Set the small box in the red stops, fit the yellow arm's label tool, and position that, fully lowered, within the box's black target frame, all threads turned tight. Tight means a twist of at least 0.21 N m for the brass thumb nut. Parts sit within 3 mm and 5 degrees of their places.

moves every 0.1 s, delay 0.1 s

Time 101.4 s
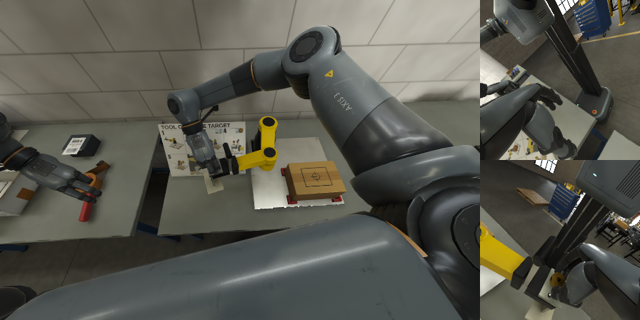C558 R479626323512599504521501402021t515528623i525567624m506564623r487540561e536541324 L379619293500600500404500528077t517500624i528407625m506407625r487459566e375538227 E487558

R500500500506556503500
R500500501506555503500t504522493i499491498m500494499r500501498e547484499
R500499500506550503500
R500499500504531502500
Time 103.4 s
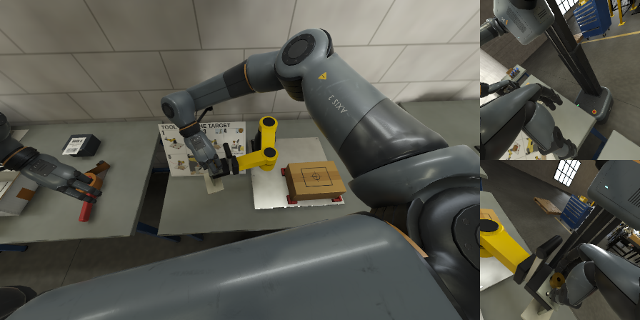C558 R479626323511599503557496418028t516524624i526569625m506568625r487541560e533541323 L379619293500600500404500528077t517500624i528407625m506407625r487459566e376538227 E487558

R501499500494446497500
R500500500495450497500r500500502
R500500500497469498500i500501500
R501500500499489499500
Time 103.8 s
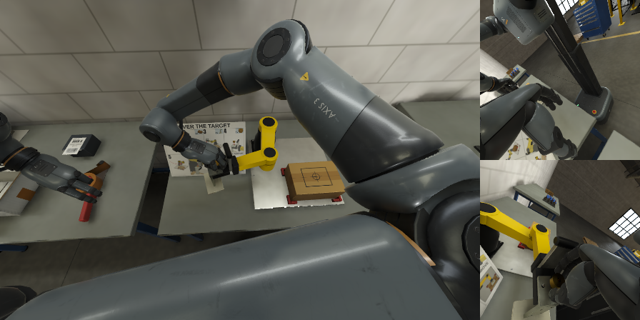C558 R480626323512599503597489479029t517524624i526569625m506569624r487540564e522537318 L379619293500600500404500528077t517500624i528407625m506407625r487459566e376538227 E487558

R501500501500498500500
hold
Rt500504500i500498500m500498500r500500502
R500500499501502500500t500506500i500495500m500495500
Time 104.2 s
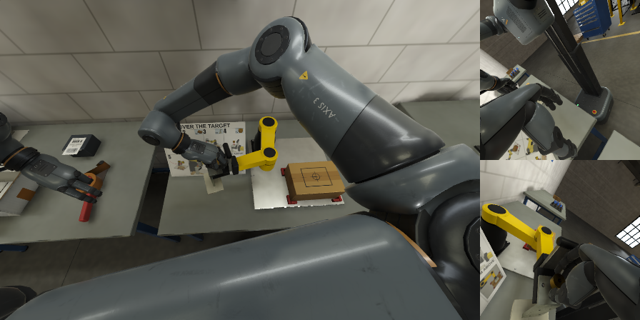C558 R480626323512599503598489482029t517524624i526570625m506569624r487540565e520536317 L379619293500600500404500528077t517500624i528407625m506407625r487459566e375538227 E487558

R501500498501504500500t500506500
R501500499501508501500t500502500i500499500m500499500
R500500500501515501500t501510497i500497499m500498498r500500499
R500501500503531501500t502518494i499493498m500494497r500500497
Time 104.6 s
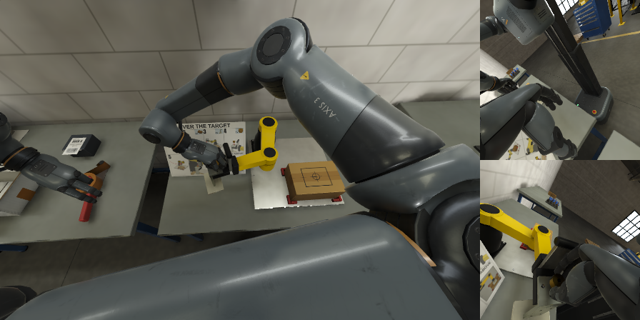C558 R480626323512599504596490473024t516527624i525568625m506566625r487540567e521536318 L379619293500600500404500528077t517500624i528407625m506407625r487459566e375538227 E487558

R500501500506547502500t503523492i499489496m500491496e518511509
R501500500507555502500i499489497r500500497
R501500500506556503500i499487496r500500497
R501500500506556503500i499488497m500493498r500500497
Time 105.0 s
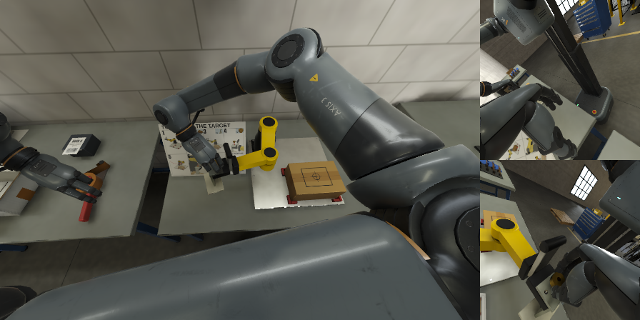C558 R480626322512599504557496418019t516530623i525567624m506564623r487540563e528540321 L379619293500600500404500528077t517500624i528407625m506407625r487459566e376538227 E487558

R500500500507556503500t504521493r500500497e546495510
R500500500507557503500r500500497
R500500501507556503500
R500499501507554503500r500501498e545485499
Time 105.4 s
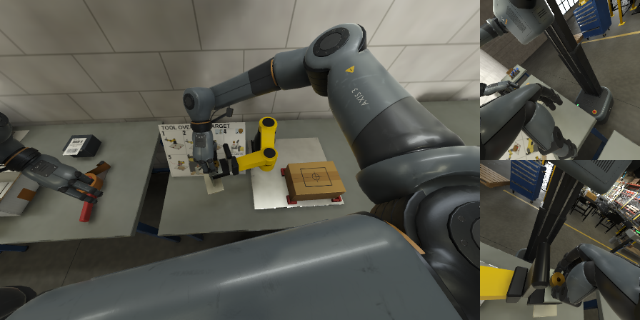C558 R479627323513599504478506403019t515529623i525567624m506563623r487540559e547540326 L378620293500600500404500528077t517500624i528407625m506407625r487459566e375538227 E487558

R500499501506549503500
R500499500504530502500
Rt505522493r500501499
Rt505519494i499490498m500496499
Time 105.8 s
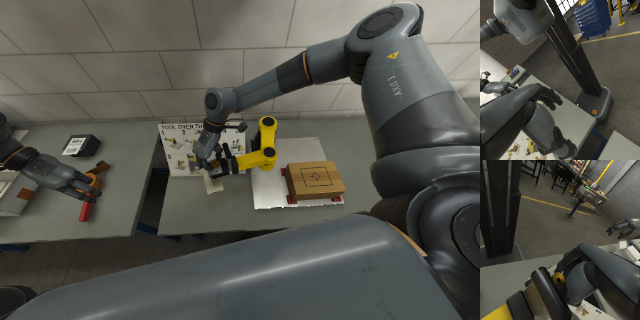C558 R479626323512599503429511430019t515529623i525567624m506563623r487541558e562534325 L378619293500600500404500528077t517500624i528407625m506407625r487459566e375538227 E487558

R499499500500500500500t504517495i499491498m500497500r500501499
Rt504519494m500497499
Rt503516495i499492498m500497499
R500499499501499500500t501505499i500497500m500499500
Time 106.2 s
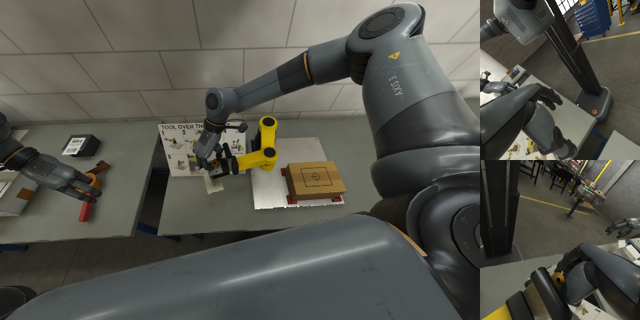C558 R479626323512599503429510431019t517529624i525567624m506563623r486543557e562534324 L378619293500600500404500528077t517500624i528407625m506407625r487459566e375538227 E487558

R500499499501497500500t500499500i500501500m500501500
R500499499500492499500t500499500i500501500
R500500499498484499500t500499500i500502500m500502500
R500501499496468498500t500498500i500502500m500503500
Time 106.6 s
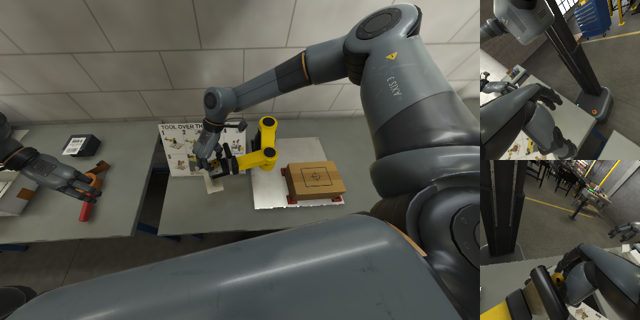C558 R479626323512599504435510425023t516526624i525568625m506564624r486543557e562534325 L379619293500600500404500528077t517500624i528407625m506407625r487459566e375538227 E487558

R500500499495452498500t500498500i500503500m500503500
R499500499494445497500i500502500
R499500499493444497500i500499500m500501500
R499500499493444497500t500499500m500501500r500499504e449503491
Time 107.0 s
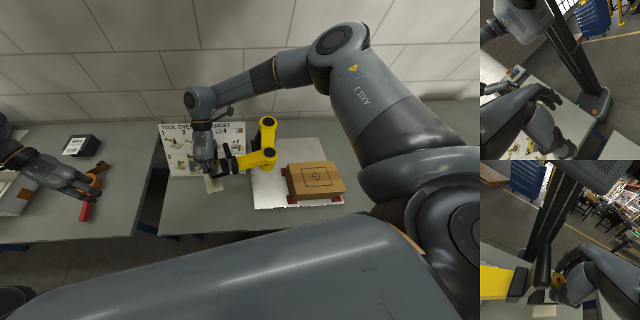C558 R479626323511599504499504400028t516524624i526571625m506567624r486543557e547540325 L379619293500600500404500528077t517500624i528407625m506407625r487459566e375538227 E487558

R500499499494443497500m500502501r500498506
R501499499494443497500r500498506
R501499499494444497500r500499505
R501499500494446497500r500500504
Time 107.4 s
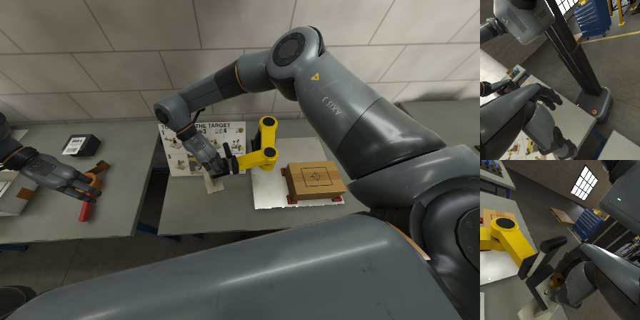C558 R480626322511599503573494432029t516524624i526569625m506569625r487540563e529540321 L379619293500600500404500528077t517500624i528407625m506407625r487459566e376537227 E487558

R501499500495451498500r500500503
R501500500497470498500
R501500500499489499500
hold
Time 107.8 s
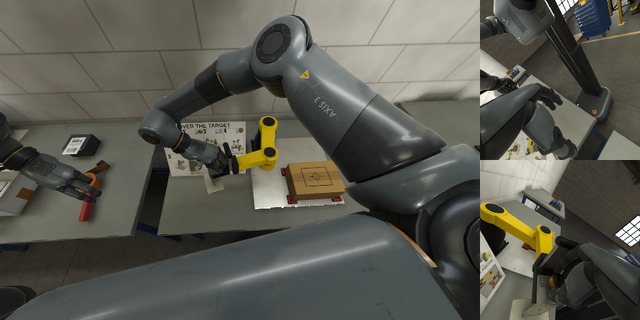C558 R480626322512599503598489482029t516524624i526569625m506569625r487540566e521536318 L379619293500600500404500528077t517500624i528407625m506407625r487459566e376537227 E487558

hold
R500500500501500500500
hold
R500500500500501500500t501506500i499495500m500495500
